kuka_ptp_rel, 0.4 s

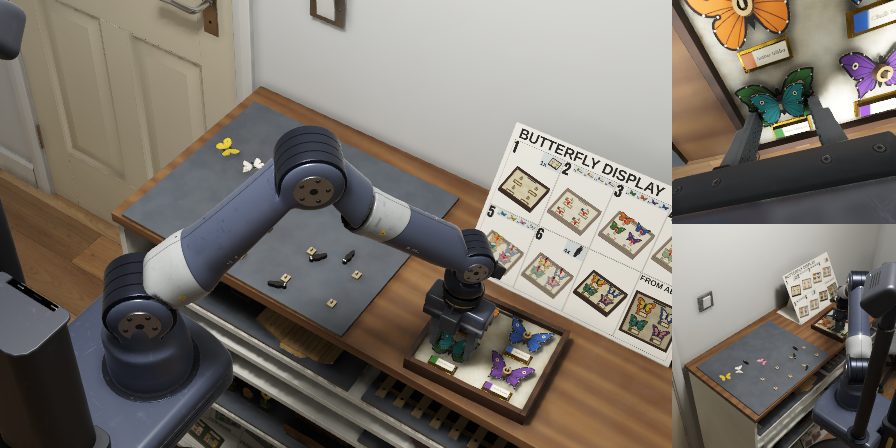R joints 49 51 73 -2 57 -50, 395 -396 46, -4 0 -100, 4 -100 0, 54. Torso joints 527. Base. Camera -619 -777 1443, 59 37 -72, 55 -83 3

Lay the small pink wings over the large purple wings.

PTP_REL {A1 -0.08, A2 -0.89, A3 -0.01, A4 0.02, A5 0.91, A6 0.05}
